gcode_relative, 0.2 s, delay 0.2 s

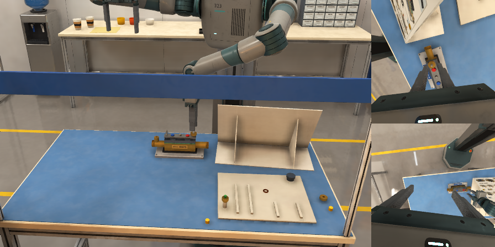R 384 -436 519, 0 0 -100, 0 100 0, 128. L 488 -68 139, 0 0 -100, 100 9 0, 34. Base. Camera 1882 363 889, -85 -28 -45, -32 95 0

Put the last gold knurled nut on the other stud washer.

T1 G91 G1 X0.3 Y0.1 Z-0.1
T2 G91 G1 X46.5 Y6.9 Z-6.9 A0.1 B0.0 C17.8 S36.6
